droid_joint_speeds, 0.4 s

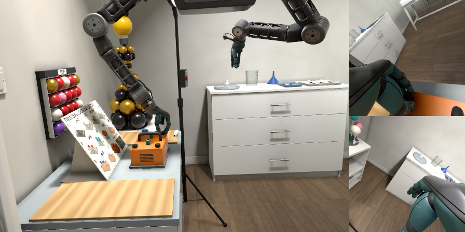R joints 5 43 -47 134 0 -83 61, 370 -139 394, 0 0 -100, 100 -1 0, 96, tips 15 -12 123, 21 106 124, 4 106 125, -13 107 122. L joints -19 59 -69 94 -88 -19 114, 68 259 107, -1 0 -100, -67 75 1, 17, tips 15 -28 124, 24 -58 126, 6 -61 125, -10 -43 56. Torso joints 646. Base. Camera -1239 100 476, 97 7 -22, 6 -100 -6

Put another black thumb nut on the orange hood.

[0.00, 0.00, 0.00, 0.01, 0.00, 0.00, 0.00, 0.00, 0.000, 0.000, 0.000, 0.000, 0.000, 0.000, 0.000, 0.000, 0.000, 0.000, 0.000, 0.000, -0.37, -0.26, 0.24, 0.04, 0.81, -0.89, 0.13, 0.67, 0.001, 0.026, -0.002, 0.003, -0.038, -0.002, 0.001, -0.024, 0.000, 0.000, 0.004, 0.009, -0.002, 0.000, 0.000, 0.000]
